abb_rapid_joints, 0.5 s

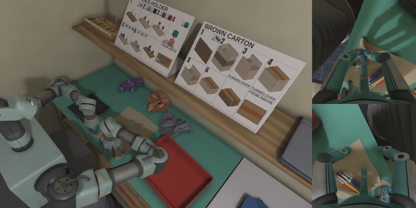R joints 77 20 -90 125 -140 114 128, 348 -35 30, 0 0 -100, -49 87 0, 68, tips 0 -42 146, 36 21 147, -36 21 146. L joints 67 40 -77 134 -150 126 106, 350 155 30, 1 0 -100, 51 86 1, 0, tips 0 8 147, 6 -3 148, -6 -4 148. Torso joints 293. Base. Camera 47 -579 1043, 53 46 -71, 70 -71 6
T_ROB_R: MoveAbsJ [77.2,19.7,-90.1,124.6,-140.2,114.1,127.6], vmax, fine, tool0;
T_ROB_R: g_MoveTo 67.8;
T_ROB_R: Set_thumb [0.0,-41.9,146.3];
T_ROB_R: Set_index [36.4,20.9,146.5];
T_ROB_R: Set_middle [-36.1,20.9,146.4];
T_ROB_L: MoveAbsJ [66.6,39.9,-76.8,133.8,-149.5,125.6,105.5], vmax, fine, tool0;
T_ROB_L: g_MoveTo 0.0;
T_ROB_L: Set_thumb [0.0,7.6,147.1];
T_ROB_L: Set_index [6.2,-3.4,147.6];
T_ROB_L: Set_middle [-6.1,-3.6,147.6];
Set_torso [292.6];
Set_base [0.0,0.0,0.0];

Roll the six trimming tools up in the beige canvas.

T_ROB_R: MoveAbsJ [77.1,19.6,-89.6,124.0,-140.3,114.6,128.8], vmax, fine, tool0;
T_ROB_R: g_MoveTo 67.3;
T_ROB_R: Set_thumb [0.0,-42.2,146.4];
T_ROB_R: Set_index [35.4,20.9,146.5];
T_ROB_R: Set_middle [-35.1,20.9,146.4];
T_ROB_L: MoveAbsJ [67.2,39.4,-76.6,134.0,-149.1,126.3,105.8], vmax, fine, tool0;
T_ROB_L: Set_thumb [0.0,2.8,144.7];
T_ROB_L: Set_index [0.2,0.6,144.6];
T_ROB_L: Set_middle [0.1,-0.1,144.6];
Set_base [0.1,0.1,0.0];
